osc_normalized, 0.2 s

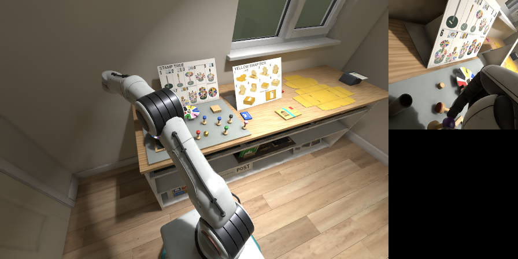R 723 36 106, -19 -7 -98, 35 -94 0, 5, tips 22 48 176, 23 86 178, 9 62 101, -14 58 90, -30 56 81. Camera 14 121 688, 62 -31 -72, -44 -90 0

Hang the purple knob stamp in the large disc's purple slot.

[0.012, 0.181, 0.127, 0.000, -0.004, -0.036, 1.00, 0.000, 0.000, 0.000, 0.000, 0.000, 0.000, 0.000, 0.000, -0.007, 0.000, 0.000, -0.016, 0.001, 0.001, -0.008]
